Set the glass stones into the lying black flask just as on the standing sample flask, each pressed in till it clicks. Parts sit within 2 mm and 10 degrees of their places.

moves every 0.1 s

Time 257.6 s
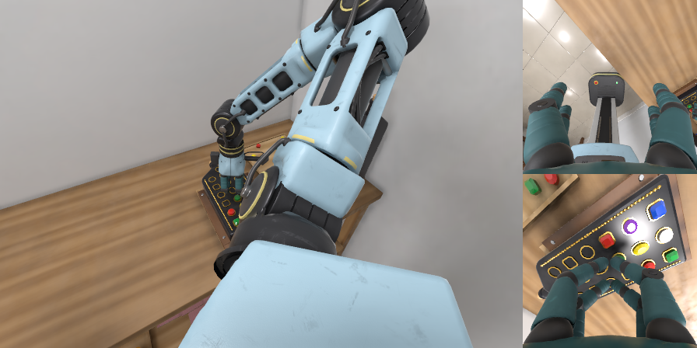C545 R480616359494600500498500400006t518488631i519510631m481511630r481490631e537512335 L405552261500600500522500597112t519566631i519434631m481434631r481566631e427512189 E423544

R532492554500503503500r500488501
R534496559501504503500
R535498561i500503500m500503500e513519505
R536500562501503502500
R537503562501503502500
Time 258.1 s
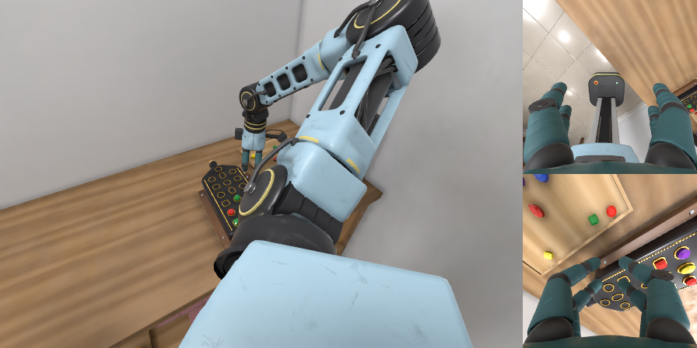C545 R493615382491600500494499400023t518480631i519520631m481520631r481480631e543517335 L404552260500600500522500597112t519566631i519434631m481434631r481566631e427512188 E423544

R537506561501504502500
R537511560501504502500
R536516559501504502500
R536520559
R534522557502503502500
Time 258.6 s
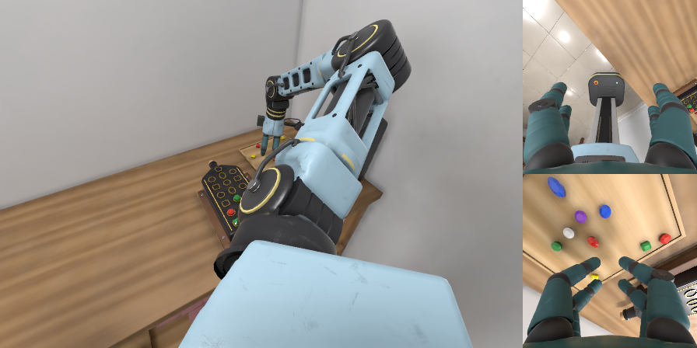C545 R507620406487599500489498401023t518480631i519520631m481520631r481480631e542529342 L404552260500600500522500597112t519566631i519434631m481434631r481566631e427511188 E423544

R530521550502503501500
R525518541502503501500
R515515527
R506511515
R501507506
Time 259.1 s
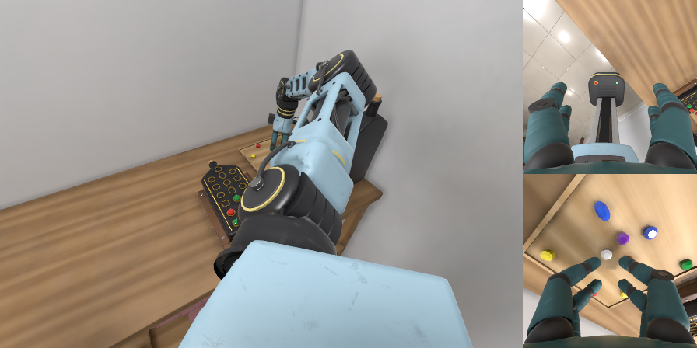C545 R514627419486599501486499401023t518480631i519520631m481520631r481480631e535541349 L404552260500600500522500597112t519566631i519434631m481434631r481566631e427511188 E423544

hold
hold
hold
hold
R500506500
R500511500
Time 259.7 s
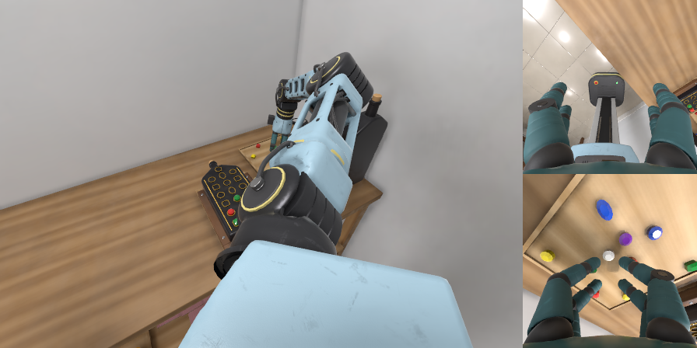C545 R514628420486599502486500401023t518480631i519520631m481520631r481480631e535541350 L404552260500600500522500597112t519566631i519434631m481434631r481566631e427511188 E423544

R500514500
R500512500
R500508499
R500505499
hold
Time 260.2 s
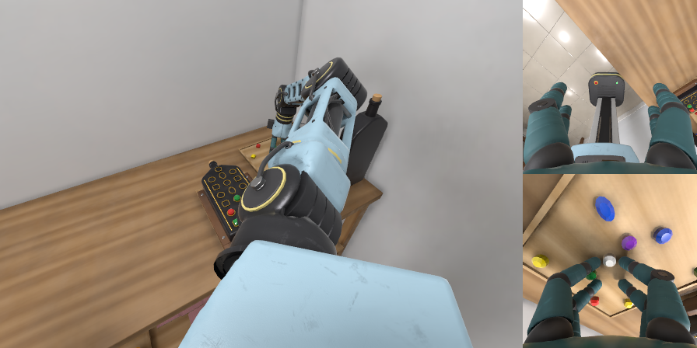C545 R514632420486599502486500401023t518480631i519520631m481520631r481480631e533544351 L404552260500600500522500597112t519566631i519434631m481434631r481566631e427512188 E423544

hold
hold
Rt500505500i500495500m500495500r500506500
hold
Rt500505500m500495500
Rt500502499i500497499m500497499r500503499
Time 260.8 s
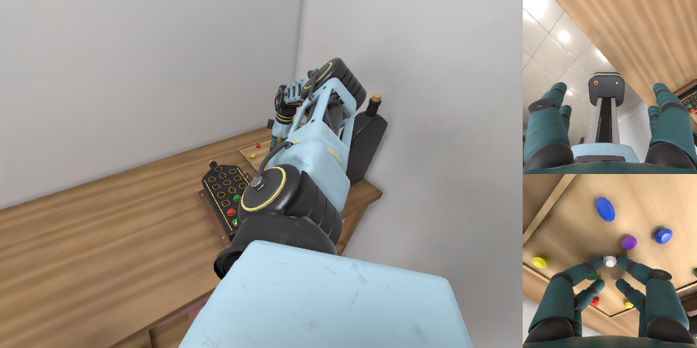C544 R514632421486599502486500401017t518484631i519517631m481516631r481485631e533544351 L404552260500600500522500597112t519566631i519434631m481434631r481566631e427512189 E423544

R500499498t500503499i500495499m500495499r500505498
R500491498t500503499
R498480496m500497499
R490469482500499500500e519479488
R480463465500498500500e525467481
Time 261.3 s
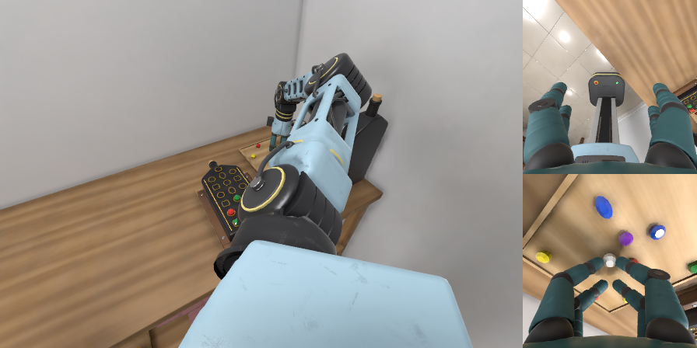C545 R513628419486599502486500401014t518485631i519515631m481511630r481490630e535541349 L404552260500600500522500597112t519566631i519434631m481434631r481566631e427511188 E423544

R472463451500496500500
R467466444500496501500
R464472439500495501500
R462479437499495501500
R462487435499495500500
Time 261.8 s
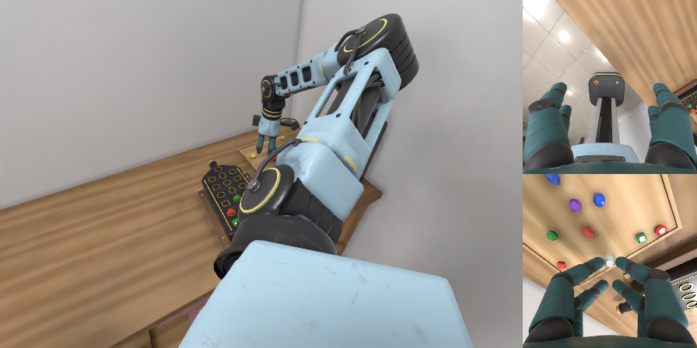C545 R501616399486599503491501400014t518485631i519515631m481511630r481490630e543525340 L404552260500600500522500597112t519566631i519434631m481434631r481566631e427512188 E423544

R462493433499495500500e503478485
R462498432499495501500
R463501433499495501500
R467503440499496501500
R474506449498497501500
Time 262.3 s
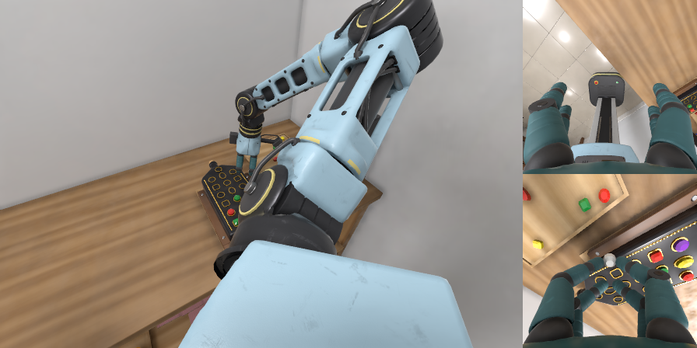C544 R486615374486599502497502400014t518485631i519515631m481511630r481490630e543517335 L404552260500600500522500597112t519566631i519434631m481434631r481566631e427512188 E423544

R482507466
R489508480
R494506491499499500500
hold
R499501498
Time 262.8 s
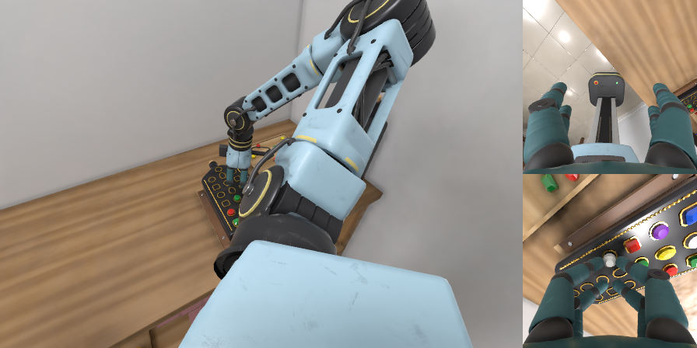C545 R481618366486599500499500400014t518485631i519515631m481511630r481490630e540515336 L404552260500600500522500597112t519566631i519434631m481434631r481566631e427512188 E423544

hold
hold
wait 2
R501501499
R500503499
R500505499
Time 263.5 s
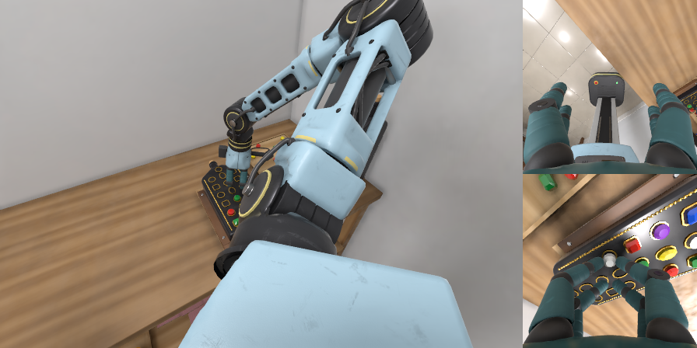C544 R480619366486599500499500400014t518485631i519515631m481511630r481490630e540516336 L404552260500600500522500597112t519566631i519434631m481434631r481566631e427512188 E423544

R500506499i500497499
R501504499t500501500i500499500
Rt500499500i500501500m500501500r500499500
Rt500498500i500502500m500502500r500498500
hold
hold
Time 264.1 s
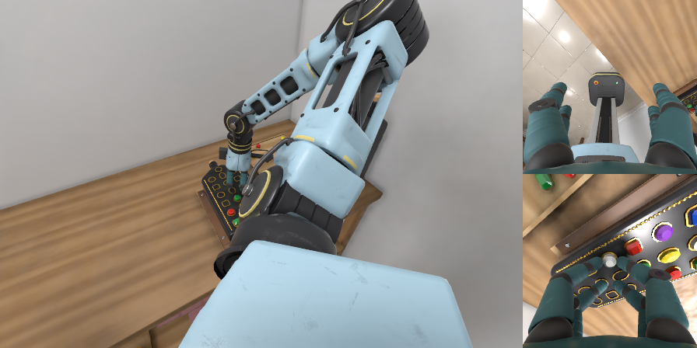C544 R480620366486599500499500400018t518483631i519517631m481513630r481488630e539516337 L404552260500600500522500597112t519566631i519434631m481434631r481566631e427512188 E423544

Ri500501500m500503500r500497500
Rm500503501r500496501
Rm500504501r500496501
Rr500496501
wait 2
R501493499
R501488499t500505500i500494499m500496500r500504500
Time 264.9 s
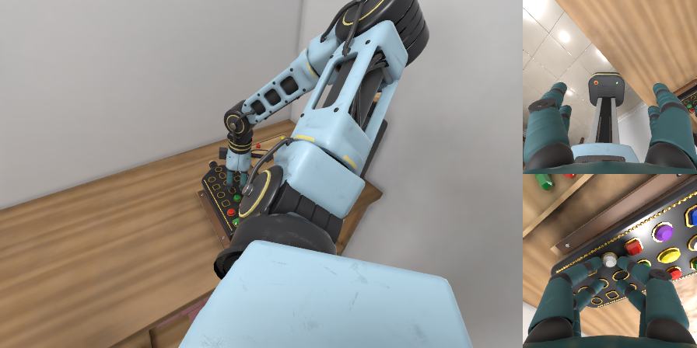C545 R481620366486599500499500400019t518483631i519518631m481517631r481483631e539516337 L404552260500600500522500597112t519566631i519434631m481434631r481566631e427512188 E423544

R501487499i500494499
Ri500495500
Rt500505500i500496500m500496500r500504500
Rt500505500i500496500m500496500r500504500
Ri500495500
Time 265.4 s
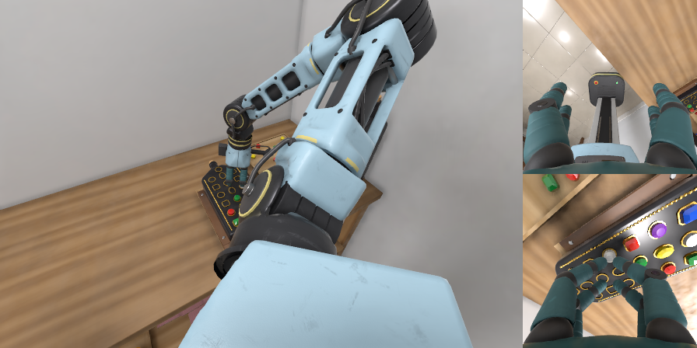C544 R481617366486599500499500400005t518490631i519511631m481512631r481488631e540515335 L404552260500600500522500597112t519566631i519434631m481434631r481566631e427512188 E423544

Rt500505500m500496500r500504500
Rt500505500i500496500m500496500r500504500
R501500499i500496500r500504500
R501506499i500496500m500496500r500504500
R501511499i500497499m500498500r500502500
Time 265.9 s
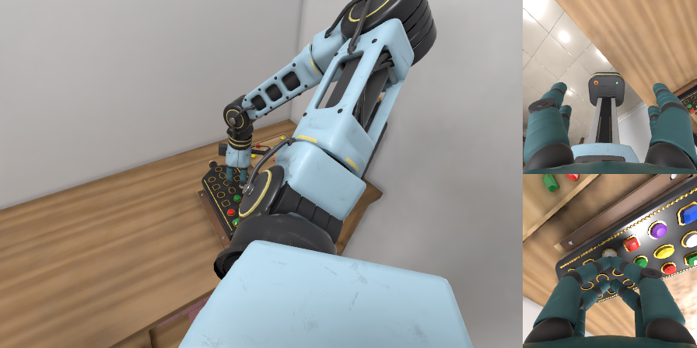C544 R481617366486599500499500400000t518494631i519508632m481507631r481493631e540515336 L404552260500600500522500597112t519566631i519434631m481434631r481566631e427512188 E423544

R500510499t500505498i500494497m500495498r500504498
R500509499t500507497i500490495m500492496r500508496
hold
Ri500490496
hold
hold
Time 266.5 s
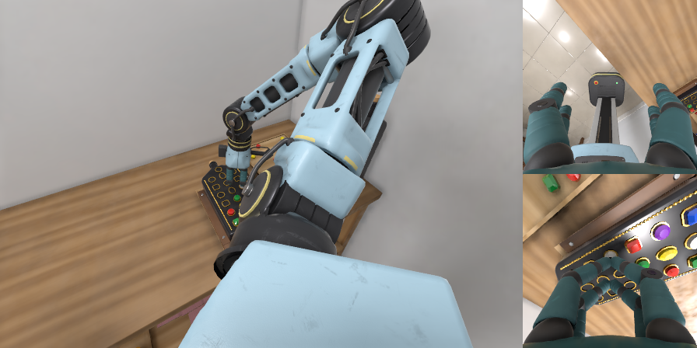C544 R480618367487599501499501400000t518495631i519508631m481506630r481494630e539516337 L404552261500600500522500597112t519566631i519434631m481434631r481566631e427512190 E423544

R504496503499498501500t501505498i500492497m500495498r500505498
R508487510500495501500t501497499i500499498m500502499r500498499
R519485526500489500500t501489500i500508499m500510500r500490500
R529487541501483499500t500486501i500510500m500512501r500488501e516514499
R537493550501478498500t500489501i500510501
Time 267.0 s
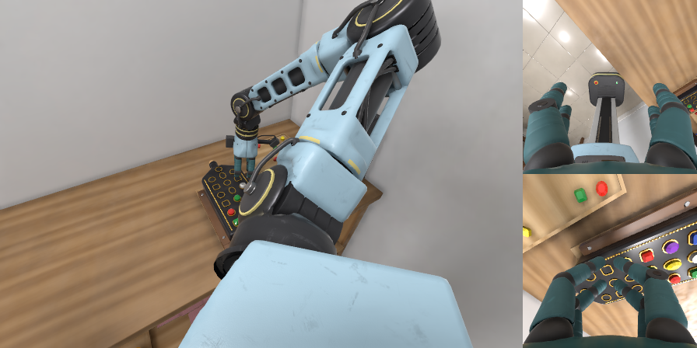C544 R486615375488599499512500401014t519484631i519515631m481514631r481485631e543517335 L405552260500600500522500597112t519566631i519434631m481434631r481566631e427512189 E423544

R539499554501476497500
R540506555501476497500m500503500r500497500
R539512554501476496500
R539519552502476496500
R537525550502476497500
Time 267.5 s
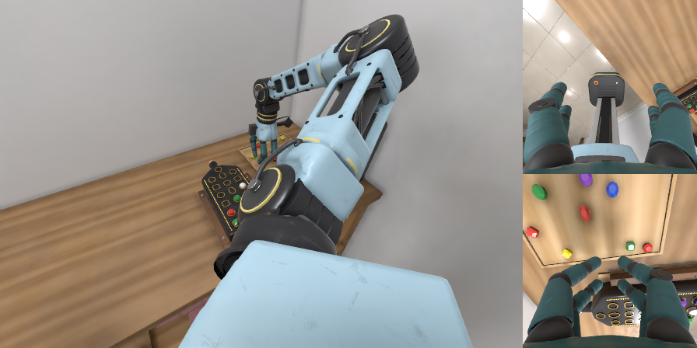C545 R502619396492600496543500410021t519481631i519518631m481519631r481481631e543527340 L404552260500600500522500597112t519566631i519434631m481434631r481566631e427512188 E423544

R533527543503478497500
R527525535503482497500
R517520522503488498500
R508515510
hold
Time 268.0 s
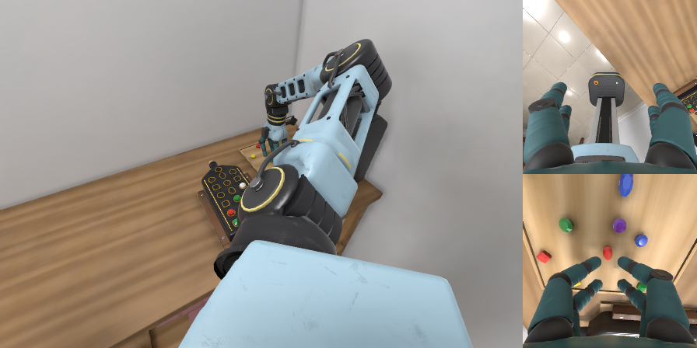C545 R510628407495600496560500420021t519481631i519518631m481519631r481481631e539536346 L404552260500600500522500597112t519566631i519434631m481434631r481566631e427512188 E423544

hold
hold
hold
hold
R501506501
R501511502
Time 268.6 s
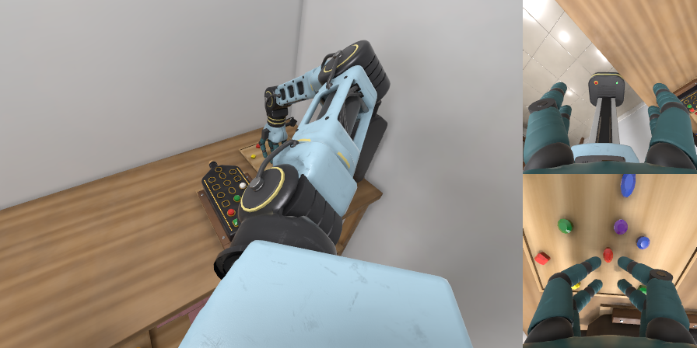C545 R510629407496600497560500420021t519481631i519518631m481519631r481481631e539536347 L404552260500600500522500597112t519566631i519434631m481434631r481566631e427512188 E423544

R501514502
R500512501
R500508500
R500505499t500506500i500495500m500495500r500505500
hold
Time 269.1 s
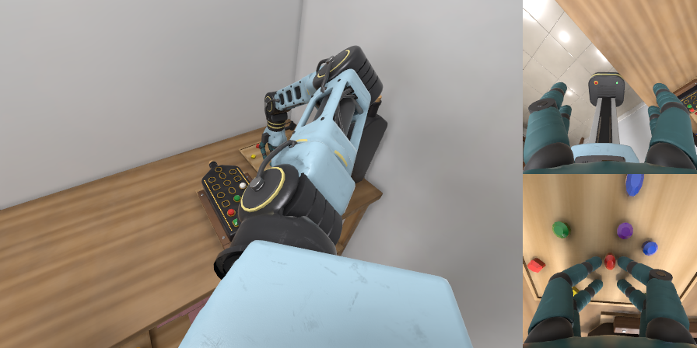C545 R510633408496600497560500420020t519482631i519518631m481518631r481482631e537539348 L404552260500600500522500597112t519566631i519434631m481434631r481566631e427512188 E423544

Ri500495500m500495500r500505500
Rt500503499i500496499m500497499r500503499
R500499499t500503499i500495499m500496499r500504499
R500489499t500504499i500494499m500496499r500504499
R497477498500502500500i500494498e507494495
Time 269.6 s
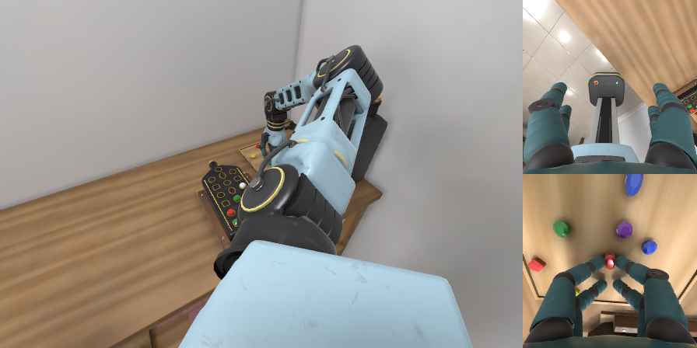C545 R510632408496600497560500420012t519487631i519514632m481511630r481489630e537538348 L404552260500600500522500597112t519566631i519434631m481434631r481566631e427512188 E423544

R491465490500514500500
R483458481500528500500
R475460471500539500500t500502499i500496499m500501500r500499500
R470466464499545500500i500497499
R467476461499547501500m500502500r500498500
